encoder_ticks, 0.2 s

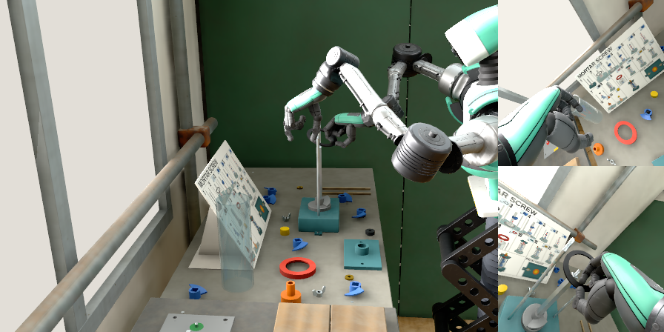R joints 120 44 -115 136 36 -97 113, 478 -135 274, 43 -14 -89, 85 -28 45, 0, tips 18 35 106, 19 56 108, 6 44 66, -10 42 59, -21 40 54. L joints 98 55 -61 110 -110 94 -131, 521 203 395, 0 0 -100, -100 0 0, 27, tips 15 -18 124, 15 -76 125, 6 -43 74, -10 -40 66, -21 -39 60. Torso joints 241. Base. Camera 284 1599 795, 25 -91 -32, -97 -25 -5
3414,2548,744,3600,2454,949,3333,0,18,35,106,19,56,108,6,44,66,-10,42,59,-21,40,54,3161,2676,1349,3297,799,3120,556,27,15,-18,124,15,-76,125,6,-43,74,-10,-40,66,-21,-39,60,241,0,0,2048

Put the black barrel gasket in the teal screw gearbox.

3371,2533,707,3590,2396,952,3370,0,18,38,105,19,52,106,6,44,66,-10,42,59,-21,40,54,3156,2677,1347,3299,797,3116,557,28,14,-17,125,15,-76,125,7,-43,75,-10,-40,66,-21,-39,60,244,0,0,2048
